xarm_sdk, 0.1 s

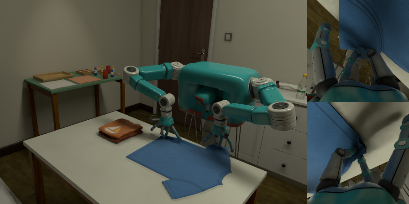R 333 -117 15, -1 0 -100, -99 -10 1, 2, tips 0 -13 124, 96 0 108, 0 3 126, -95 0 110. L 243 164 32, -9 1 -100, 100 1 -9, 0, tips 0 6 124, 75 0 122, 0 -7 123, -81 0 120. Base. Camera 1326 646 655, -71 -62 -33, -66 75 3
right.set_servo_cartesian([333.1, -117.2, 15.3, 179.6, 0.3, -84.1])
right.set_gripper_position(16)
right.move_thumb(0.0, -12.6, 124.1)
right.move_index(95.8, 0.0, 108.3)
right.move_middle(0.0, 3.2, 126.3)
right.move_ring(-95.0, 0.0, 109.7)
left.set_servo_cartesian([242.8, 164.5, 31.7, -175.0, -0.6, 90.6])
left.set_gripper_position(0)
left.move_thumb(0.0, 5.9, 123.7)
left.move_index(75.0, 0.0, 121.9)
left.move_middle(0.0, -6.7, 123.2)
left.move_ring(-80.9, 0.0, 120.1)
base.move(0.0, 0.0, 0.0)

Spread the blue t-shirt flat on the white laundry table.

right.set_servo_cartesian([333.7, -117.2, 12.0, 179.6, 0.3, -84.2])
right.set_gripper_position(0)
right.move_thumb(0.0, 1.4, 117.1)
right.move_index(93.8, 0.0, 110.3)
right.move_middle(0.0, -12.8, 112.3)
right.move_ring(-93.0, 0.0, 111.7)
left.set_servo_cartesian([243.5, 164.4, 31.5, -174.9, -0.6, 90.6])
left.move_thumb(0.0, -21.7, 102.0)
left.move_index(74.8, 0.0, 121.9)
left.move_middle(0.0, 28.9, 90.7)
left.move_ring(-83.9, 0.0, 117.6)
base.move(-0.2, 0.0, 0.0)
